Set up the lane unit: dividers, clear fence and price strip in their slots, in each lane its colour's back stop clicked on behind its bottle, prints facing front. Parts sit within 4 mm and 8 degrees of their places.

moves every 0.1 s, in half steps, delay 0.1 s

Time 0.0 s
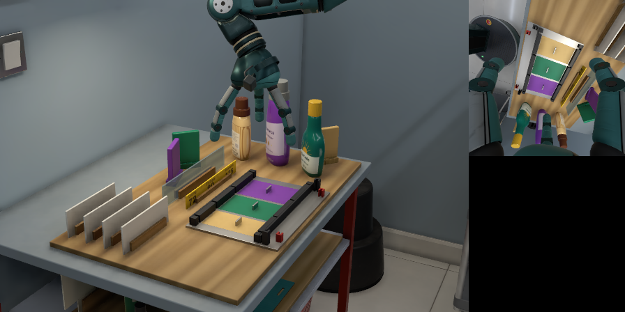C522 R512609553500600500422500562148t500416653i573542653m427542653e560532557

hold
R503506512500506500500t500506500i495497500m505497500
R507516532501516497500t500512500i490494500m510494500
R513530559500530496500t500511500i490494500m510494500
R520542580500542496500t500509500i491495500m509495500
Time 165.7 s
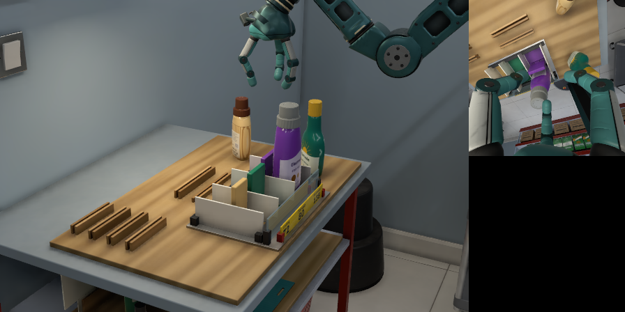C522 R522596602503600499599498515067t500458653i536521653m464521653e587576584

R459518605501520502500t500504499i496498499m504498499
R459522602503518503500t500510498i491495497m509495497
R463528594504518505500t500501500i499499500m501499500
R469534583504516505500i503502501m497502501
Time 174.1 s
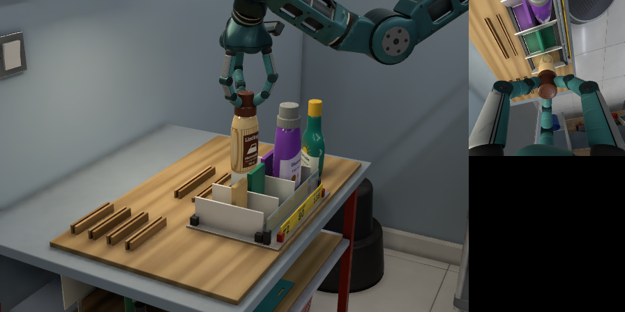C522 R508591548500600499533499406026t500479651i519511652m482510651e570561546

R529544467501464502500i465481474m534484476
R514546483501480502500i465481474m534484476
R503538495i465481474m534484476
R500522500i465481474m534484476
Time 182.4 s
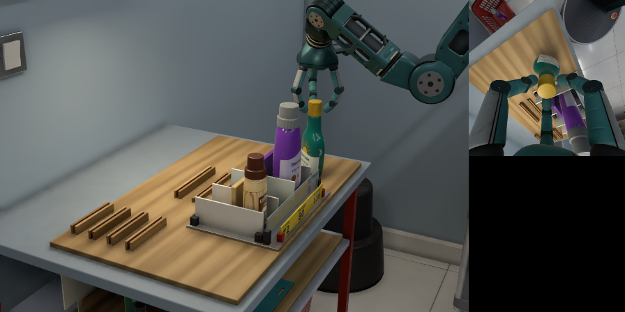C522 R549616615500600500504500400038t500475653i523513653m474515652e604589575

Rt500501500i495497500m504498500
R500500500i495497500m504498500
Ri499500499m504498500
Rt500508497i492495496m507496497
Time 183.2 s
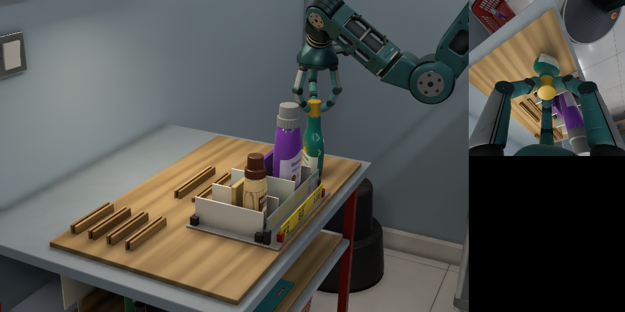C522 R549616615500600500504500400026t500480652i517510652m480511652e604589575

hold
R500484500500502500500
R496470501500504500500
R481472506500514500500
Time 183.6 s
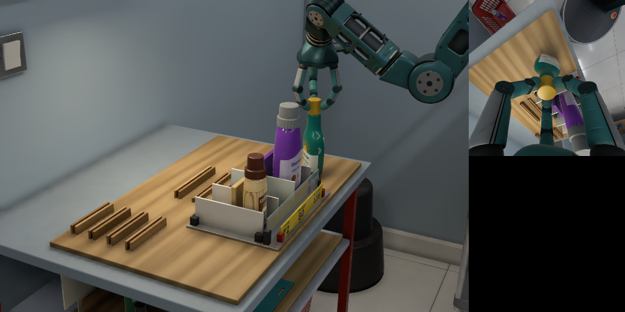C522 R549614615500600500503500400025t500480652i517510652m480511652e603589576

R464480510500524500500t500523488i474485483m526485484
R442488516500536500500t500525486i471483480m529483481
R429494519499546498500t500528484i468481477m532482478
R426498519500550500500t500529483i467481475m533481476
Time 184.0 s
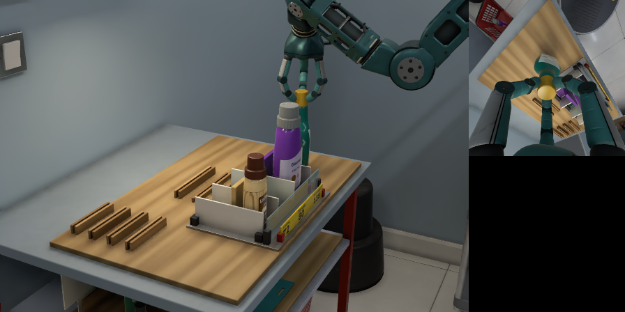C522 R540611618500600500481500402025t500480652i517510652m480511652e594583579

R429498517501550502500
R435498514501550502500
R443496510501550504500
R447498506502554509500
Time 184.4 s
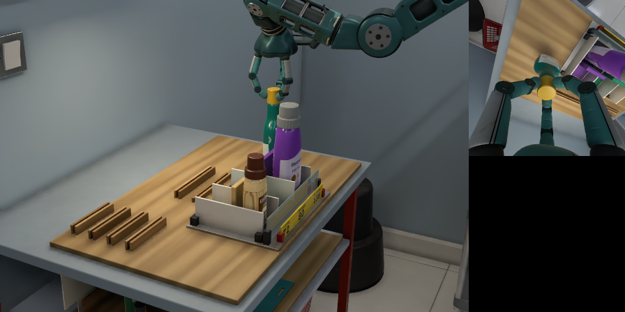C522 R524611621500600500446500416025t500480652i517510651m480511652e577567584

R450498504501558513500
R457496500500562518500
R465496496500566521500
R468498494498568523500
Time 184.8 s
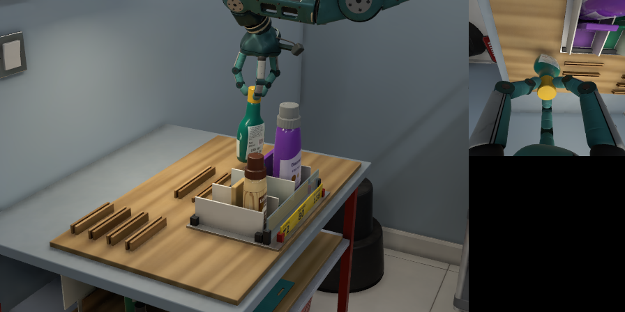C522 R513610622490599503415492448025t500480652i517510651m480511652e567550588

R471498494497568524500
R474500491496570522500
R475500490494570521500
R477498489492570518500
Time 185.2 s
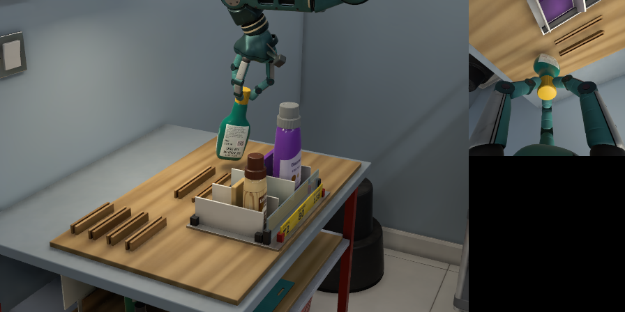C522 R507610620476597509403476498025t500480652i517510651m480511652e564541590

R483496486489572515500
R487490482488572511500
R493488480485570508500
R495484476483570502500
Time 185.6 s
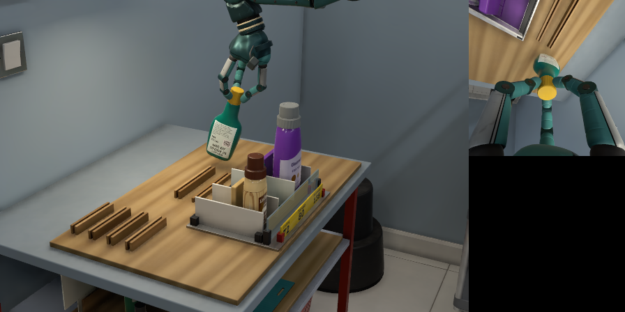C522 R503609617474595516419470550025t500480652i517510651m480511652e564540592

R498484470480570499500
R497478466480570496500
R500476460479568494500
R497470454479566492500
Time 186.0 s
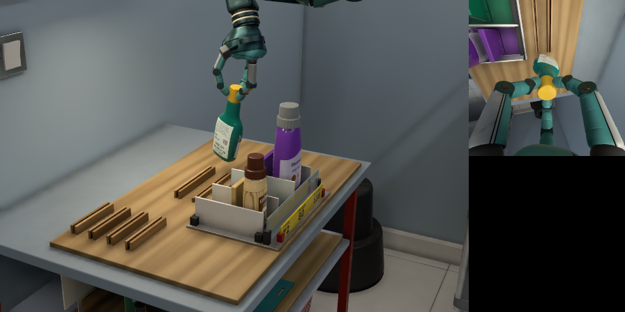C522 R502605610484598513456481588025t500480652i517510651m480511652e565540592

R502470451481562490500
R502462445485562492500
R510462438488560492500
R514458432491554492500
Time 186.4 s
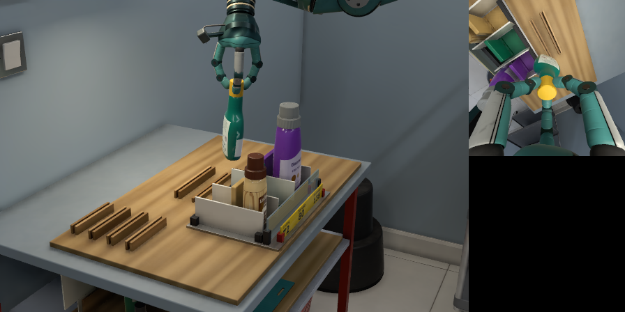C522 R503598598495600505501495600025t500480652i517510651m480511651e567547590

R521454423493550495500
R525452417494546500500
R531454414495542504500
R537460415495538507500
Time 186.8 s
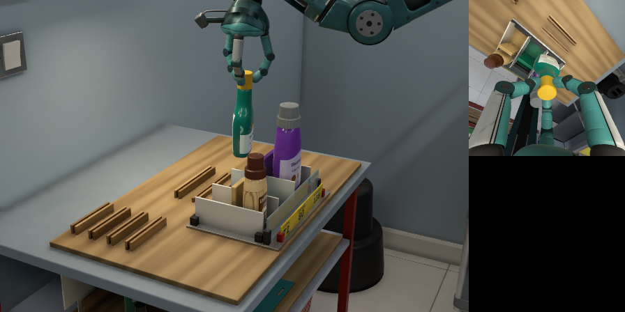C522 R508589581498600501537499593025t500480652i517510651m480511651e571560581

R541470416494536505500i467482476m534481475
R546488428497534500500
R546508444499530496500
R541534462499522493500
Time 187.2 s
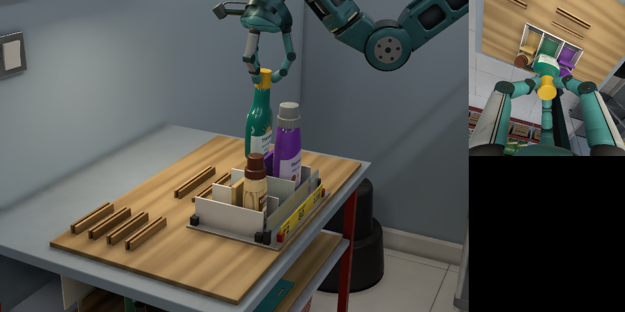C522 R517585564496600500560503580025t500480652i517510651m480511651e578571571

R530552476501516492500
R516550491
R504538499
R501520502500502500500
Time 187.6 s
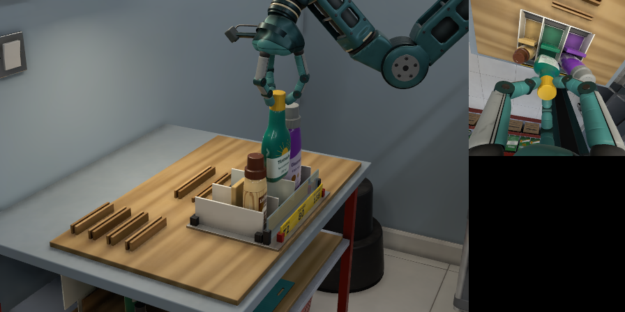C522 R523595559500600500568500573025t500480652i517510651m480511651e585578567

hold
R500498500
hold
R500498500500498500500t500527485i470483480m531483479
R494500502499494498500t500523488i474486484m527485483
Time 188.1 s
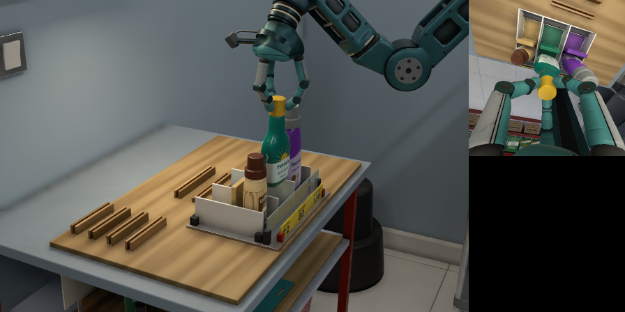C522 R523597559500600500569500573025t500480652i517510651m480511651e586579566

R491504505499490498500t500520490i477488487m524487486
R491510505499490498500t500519491i479489489m522489488
R494518502499492498500t500517492i481490490m521490489
R497528500i482491491m519490490
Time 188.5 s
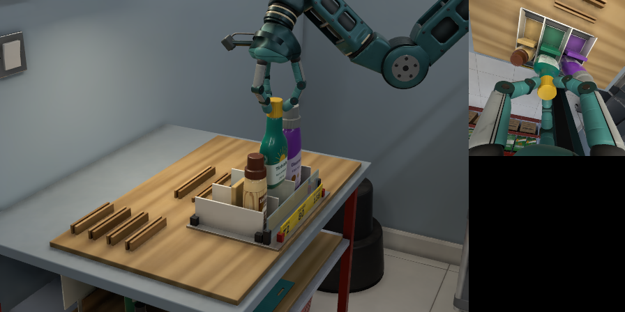C522 R521598560501600500564500577025t500480652i518510652m480511652e585578567

R500536500t500516492i483491491m518491490
R500538500t500515493i483491492m518491491
R501538502i484492492m518492491
R501534502i484492492m517492491
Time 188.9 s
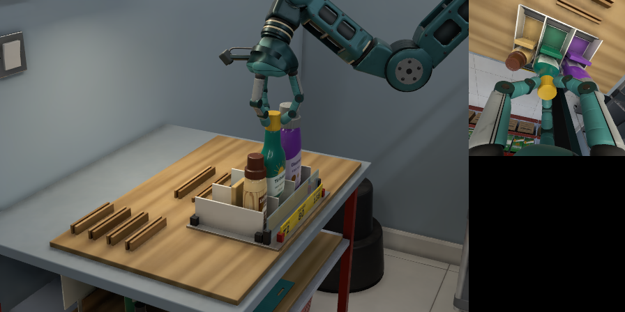C522 R520606560502600499563499578026t500480652i518510652m480512652e588580567

R500528500t500514494i484492492m517492492
R502520499m517492492
R502512499i484492493m517492492
R500506500i484492493m517492492
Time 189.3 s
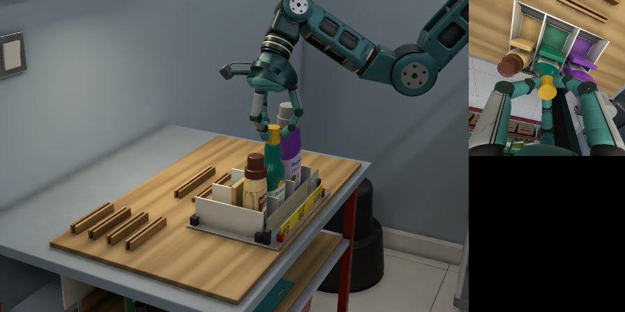C522 R521612560502600499563500578026t500480652i518510652m480512652e590582567

Ri485492493m517493492
Ri484492492m517493492
Ri484492492m517493492
Ri484492492m517493492
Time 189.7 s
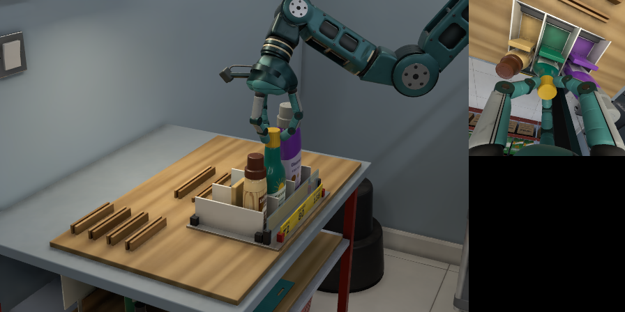C522 R521614560502600499563500578026t500480652i518510653m480512652e591583567

R502498499501500502500i484492492m517493492
R503498497504500502500i484492492m517493492
R504498499504498502500i484492492m517493492
R503500500i484492492m517493492
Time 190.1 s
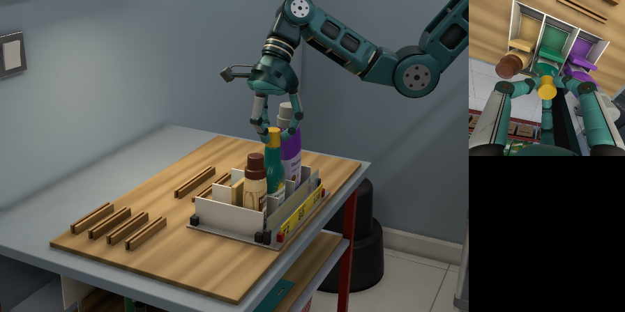C522 R521613560501600501563499578026t500480652i518510653m480512652e591583567

R500500500501500502500i484492492m517493492
R500498500i484492492m517493492
Ri484492492m517493492
Ri484492492m517493492
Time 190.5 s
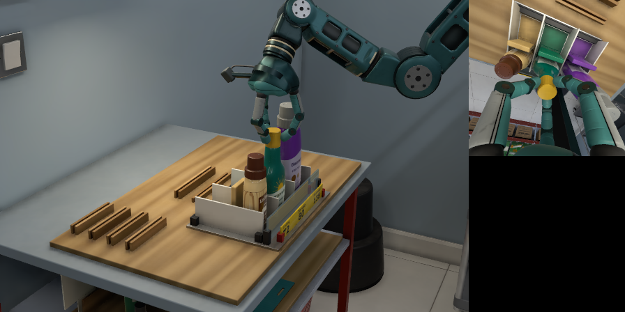C522 R521614560500600502562499578026t500480652i518510653m480512652e592583566

Ri484492492m517493492
Ri484492492m517493492
Ri484492492m517493492
R500500500i484492492m517493492
R500502500502498499500i484492492m517493492
R500504500i484492492m517493492
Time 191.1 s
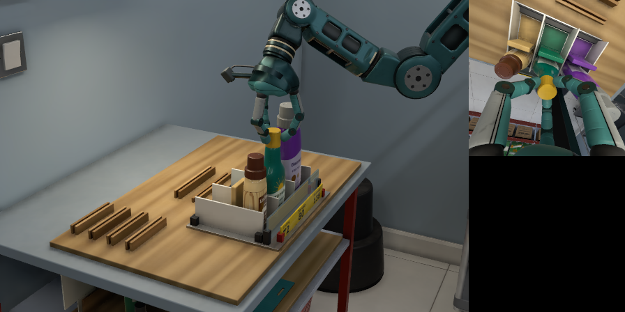C522 R521614560500600502562498578026t500480652i518510653m480512652e592583566

R500502500i484492492m517493492
R502502499i484492492m517494492
R503502500i484492492m517494492
Ri484492492m517494492
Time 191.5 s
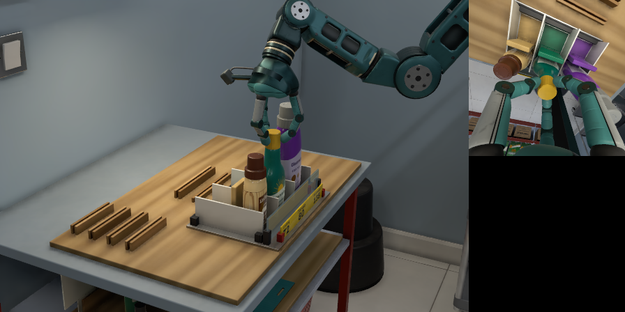C522 R521615560500600503562498579026t500480652i518510653m480512652e591583566

Ri484492492m517494492
Ri484492492m517494492
Ri484492492m517494492
Rt500495499i504502499m496502499
hold
Rt500496498
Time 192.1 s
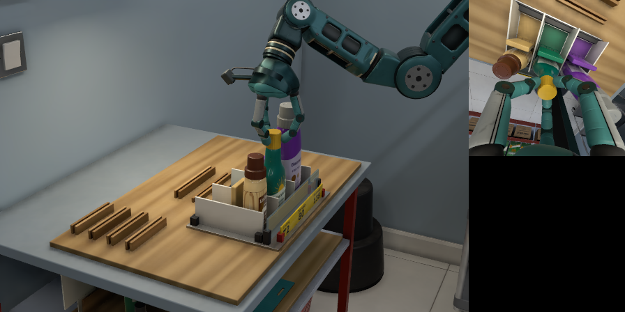C522 R521615560500600503562498579027t500479652i518510652m479512652e592583566

Rt500494500i504502500m495503500
Rt500491501i506503501m494504501
R500500500t500489502i506504501m493504502
Rt500489502i506504501m492504502
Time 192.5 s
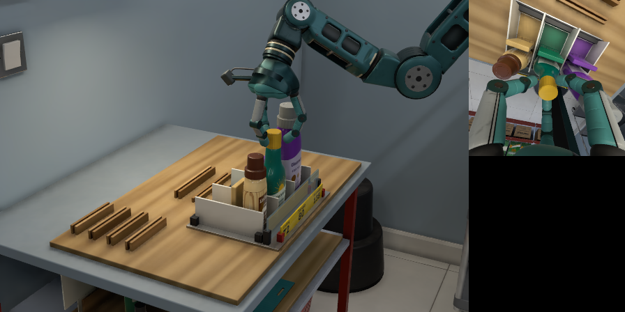C522 R521615560501600503562498579041t500471651i523513652m474515651e592583566

Rt500490501i506503501m493504501
Rt500491500i506503500m494504500
Rt500491500i506503500m494503500
Ri506503500m494504500
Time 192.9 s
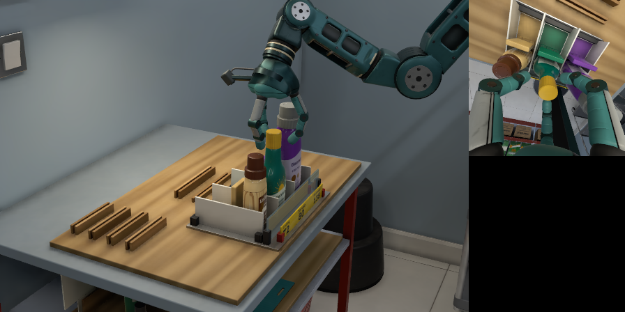C522 R521615560501600503562498579061t500458653i530517653m466520653e592583566

Rt500496500i506503500m494503500
Ri506503500
R500496500t500500499i506503500m499501500
R500480500t500495500i509505500m495503500
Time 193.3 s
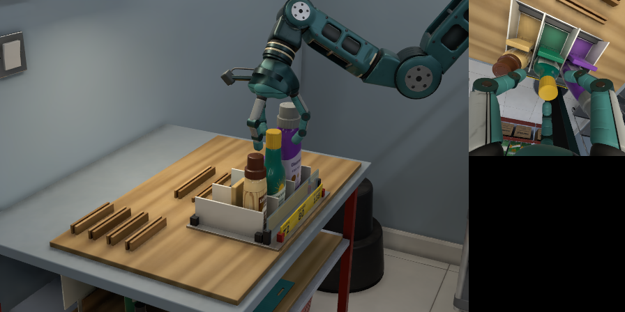C522 R521615560501600503562498579075t500452653i537521653m459524653e592583566

R498460501t500490500i512507500m491505500
R501450513499502498500t500485500i515509500m486508500
R504448529500504497500t500483500i516509500m484509500
R508450557499510496500t500482500i516509500m484509500
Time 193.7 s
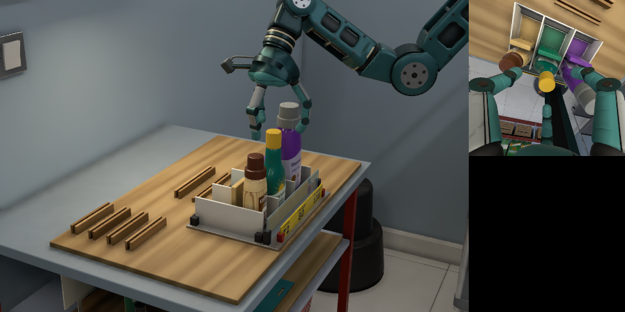C522 R521608561501600502562498578097t500443653i549528653m451528653e589581567

R511454586500518494500t500482499i516509499m484509499
R514466607500522497500t500485499i514508499m486508499
R514480616500526500500
R511494618503528503500t500495500
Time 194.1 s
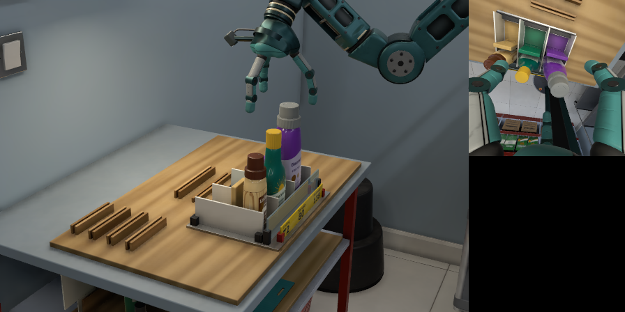C522 R523598578504600502571496570142t500420652i568540653m432539653e586578576

R507504611504528507500
R505510597505526509500
R505512578505520509500
R502508557504514507500
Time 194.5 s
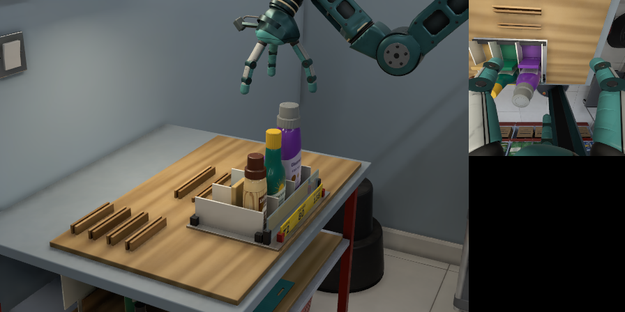C522 R525598603500600503584499554148t500415652i573542652m427542652e589577586

R502506538502510506500
R500502521503506503500
hold
hold
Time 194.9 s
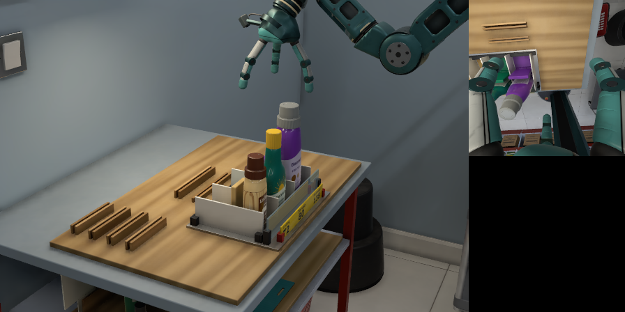C522 R525600612496600505588501547148t500415652i573542652m427542652e591578589

R500500497
hold
hold
hold
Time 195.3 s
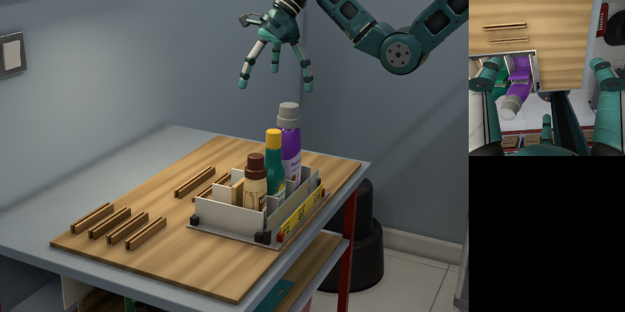C522 R525600612496600505588501547148t500415652i573542652m427542652e591578589

hold
hold
hold
hold
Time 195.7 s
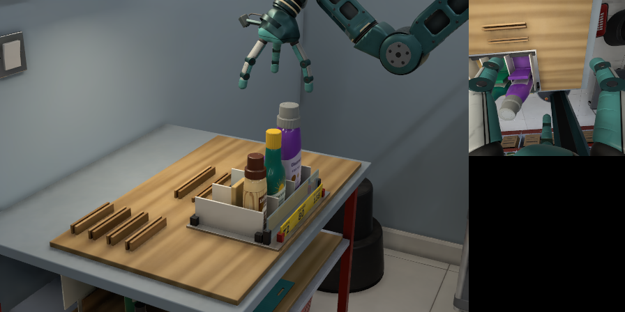C522 R525600612496600505588501547148t500415652i573542652m427542652e591578589

hold
hold
hold
hold
